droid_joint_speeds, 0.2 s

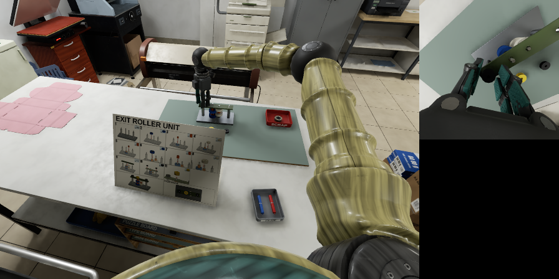R joints 99 38 63 66 106 73 107, 934 -359 113, 0 0 -100, -99 -12 0, 35. Torso joints 816. Base. Head -24 46. Camera 124 -34 726, 64 -28 -72, -41 -91 0

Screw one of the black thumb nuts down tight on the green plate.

[-0.10, 0.04, 0.20, 0.00, -0.14, 0.09, -1.97, 0.68, 0.003, 0.000, 0.000, 0.00, 0.00, 0.00]
